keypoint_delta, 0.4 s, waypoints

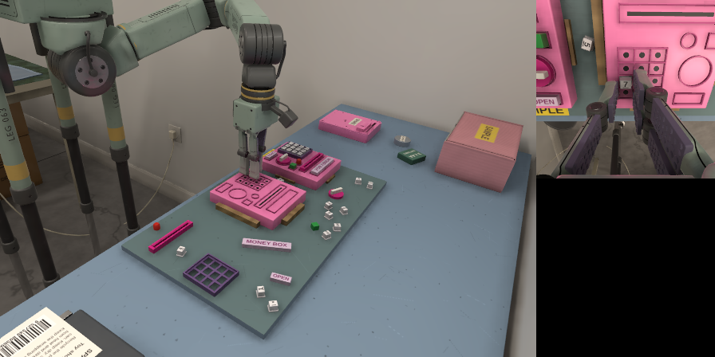R -6 392 691, -1 100 -1, -55 -1 -83, 16. Base. Camera 451, 3 52 85, 100 -6 0

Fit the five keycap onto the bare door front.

R500482500
